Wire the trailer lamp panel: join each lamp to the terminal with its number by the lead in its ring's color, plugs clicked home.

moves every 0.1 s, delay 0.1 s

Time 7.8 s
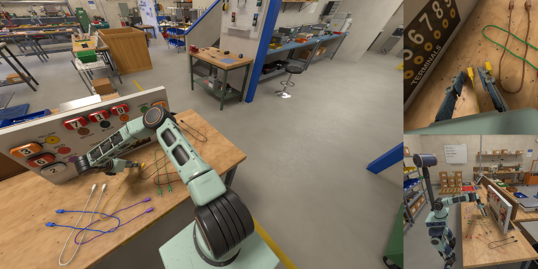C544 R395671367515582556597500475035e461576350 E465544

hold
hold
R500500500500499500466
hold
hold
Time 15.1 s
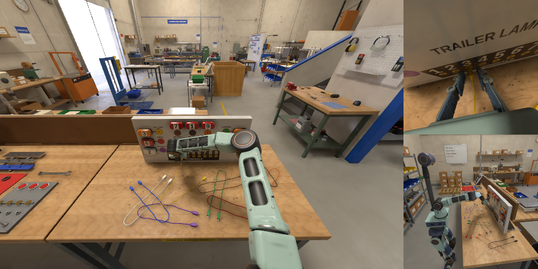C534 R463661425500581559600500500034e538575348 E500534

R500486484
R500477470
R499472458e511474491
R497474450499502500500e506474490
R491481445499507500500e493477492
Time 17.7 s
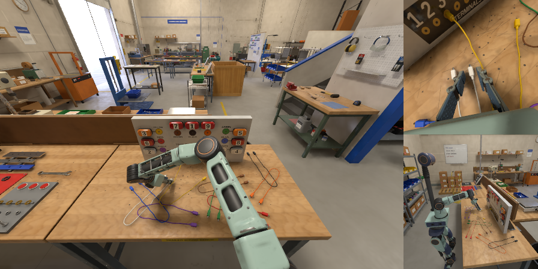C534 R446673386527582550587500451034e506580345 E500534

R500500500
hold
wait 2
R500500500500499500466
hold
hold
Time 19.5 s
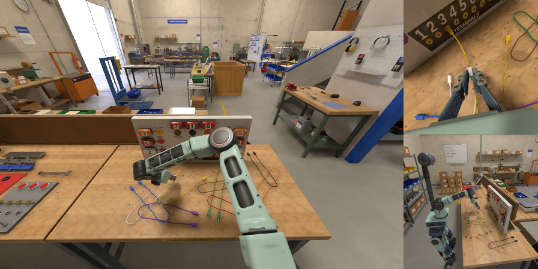C534 R460659383521582554593501462013e529564345 E500534

R560485499499488499500e568473485
R560485499499488499500e568473477
R560484498499488500500e568474469
R559485499499489500500e566475462
R557486504500489500500e561481458
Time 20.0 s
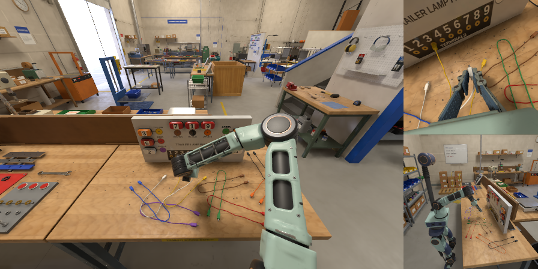C534 R489651383509582557599500483013e560553336 E500534

R554486513500490499500e553487458
R545490530500492499500
R532494547500496500500
R523499556
R521499557e502516510
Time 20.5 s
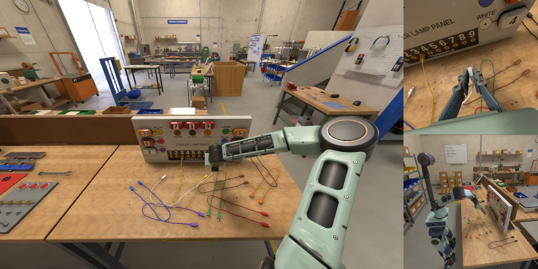C534 R515645396500582557600500499013e583548319 E500534

R530500548501499499500
R540500536
R539500520
R528500507e514504490
R515500501
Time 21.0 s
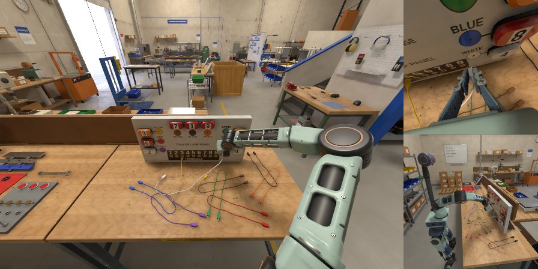C534 R532644418500582557600500500013e587553319 E500534

hold
hold
hold
R500500500
hold
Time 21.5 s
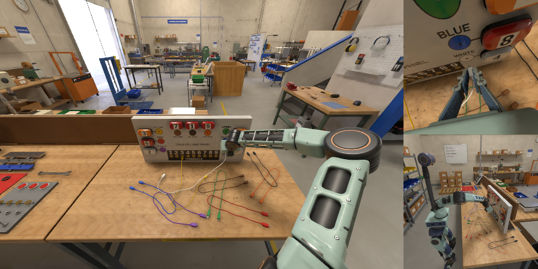C534 R536644419501582558600499500013e590554318 E500534

hold
hold
hold
hold
hold
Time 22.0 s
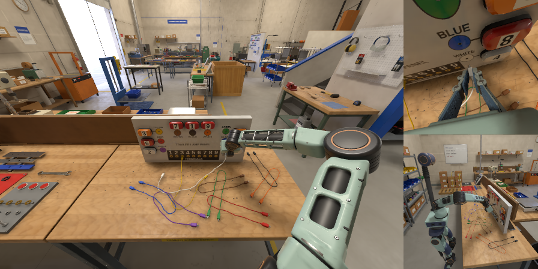C534 R536644419501582558600499500013e590554318 E500534

hold
hold
R499501504501500501500
R499501509
R499501511501499500500
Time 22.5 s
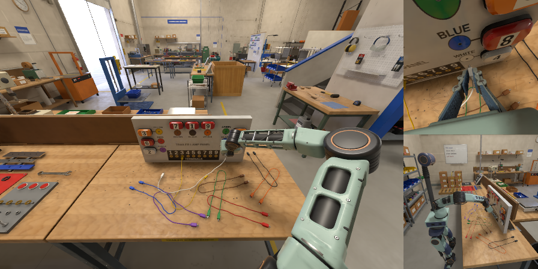C534 R536645419500581558600500500013e590554318 E500534

R499501510
R500500509501500500500
R500499508
R500500508
R500500509
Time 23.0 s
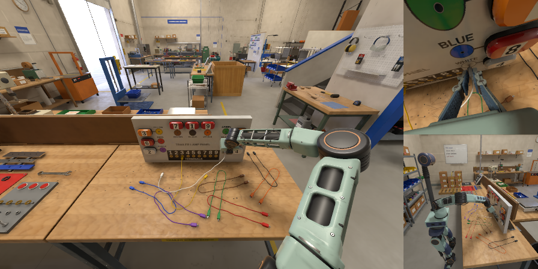C534 R535645424500581559600500501013e588556320 E500534

R500500511
R500501511
R500501512
R500501514
hold
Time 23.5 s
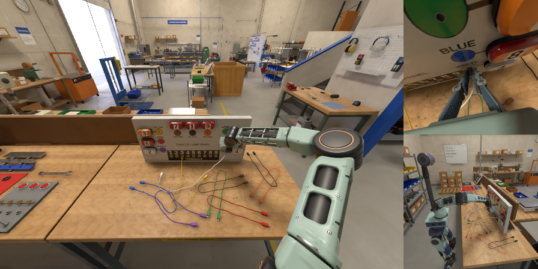C534 R535645427500582558600500500013e587557323 E500534

hold
R500501509
R500501505
R500501502e504502498
R500501500
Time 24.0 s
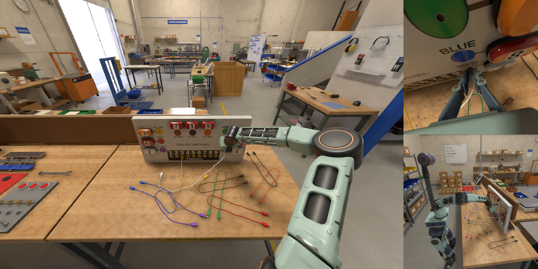C534 R535645427500582558600500500013e587557323 E500534

R500501500
hold
hold
R500500500500500500521
hold
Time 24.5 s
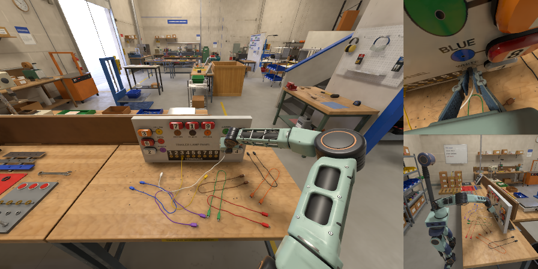C534 R536645426500581559600500500013e588557322 E500534

hold
hold
hold
hold
R497495494
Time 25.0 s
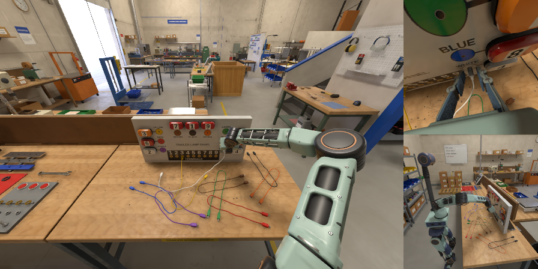C534 R536645426500581559600500500034e588557321 E500534

R492486483
R479481475
R461484473e486483500
R446491477499501499500e477489512
R441496480e469493519
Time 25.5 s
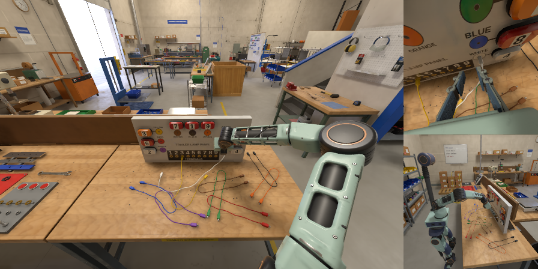C534 R523638415500580559600500500034e585550319 E500534

R439498482e465495522
R440499483500501500500e463498522
R441499483e461500521
R440499483e458501520
R440499483499501500500e456503519
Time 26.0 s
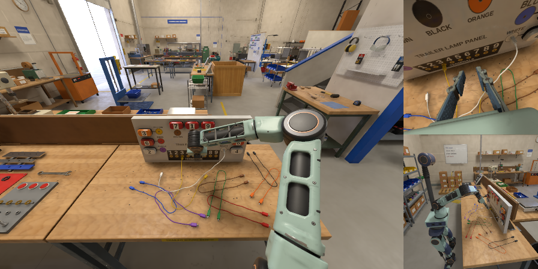C534 R490637405502581559600499498034e566548330 E500534

R439500482e453505517
R439499483e451506515
R440498483500501501500e451507512
R440499482500501501500e449509509
R440500483e448511506
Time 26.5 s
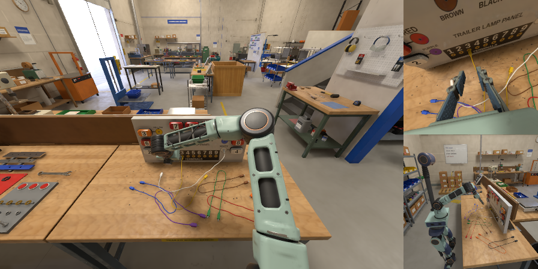C534 R456637395502582558600500496034e539550339 E500534

R443509486e448517505
R449525490500500500500e451525505
R465541498e462530506
R483552506e478533508
R497550509e490530508
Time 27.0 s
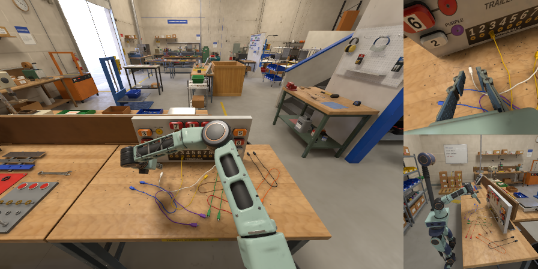C534 R431650390504582557600499495034e512562342 E500534

R501540508e496523506
R501524505
hold
R501501501
hold
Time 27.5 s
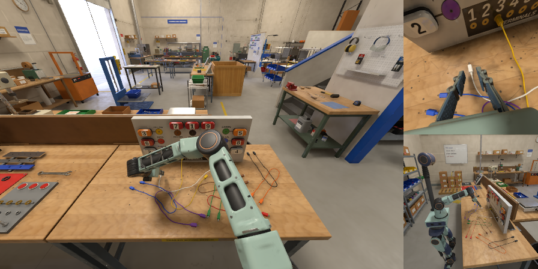C534 R431664393503582557600499495034e508572344 E500534

hold
hold
R500507503
R499513507500501501500
R499517510
R500516510
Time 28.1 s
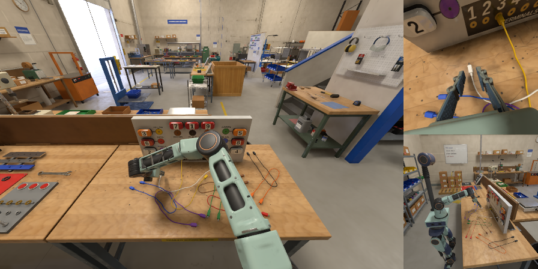C534 R430667394503582557600500495034e508574345 E500534

R500514508
R500509506
R501505503
hold
R500500500
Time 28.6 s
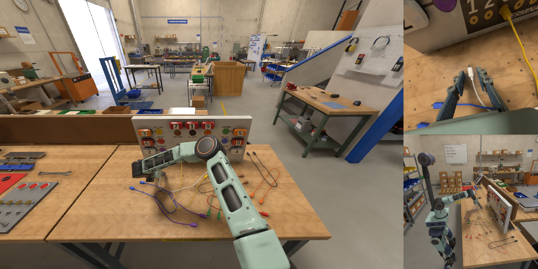C534 R431673398503582557600500495034e507578345 E500534

hold
hold
hold
R500500500500500500466
hold
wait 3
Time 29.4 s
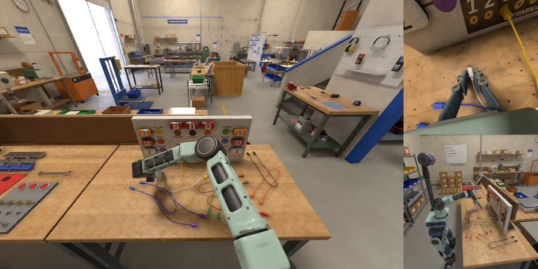C534 R431673398503582557600500495014e507578345 E500534

hold
hold
hold
R503485496e506491500
R509470493e515481500
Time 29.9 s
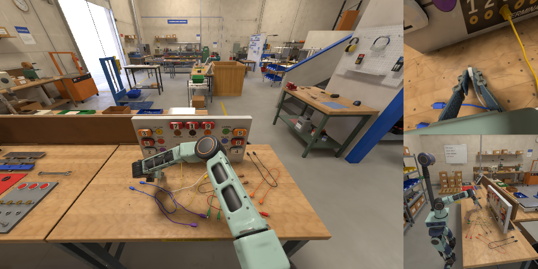C534 R431673398503582557600500495013e507578345 E500534

R523460492e528469499
R535459493499499500500e537463497
R544462495499498499500e546464495
R550464497e550466491
R552467498499499499500e551468487
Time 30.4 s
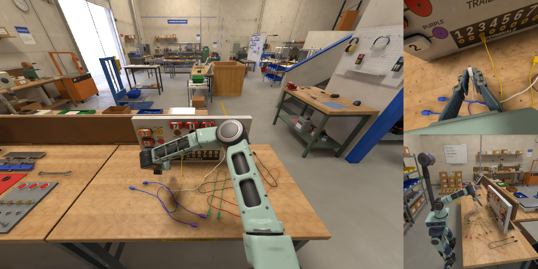C534 R447652394501582558600501497013e524562344 E500534

R550469501499498499500e549470483
R548474513e545478484
R542483527500499500500e536491489
R527501542e519508501
R511518549e500523513
